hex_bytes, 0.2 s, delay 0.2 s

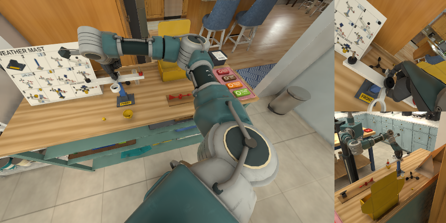R -268 363 461, -1 100 1, -21 -1 98, 15, tips 9 27 124, 19 70 126, 7 45 63, -10 43 56, -22 41 51. Base. Head -44 56. Camera 557, 0 83 56, 100 0 0

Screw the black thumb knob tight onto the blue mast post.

7F37FA72E800800800B968247B68017DC8557F58007F984D8037DF82B7FA7F3828800800800800800
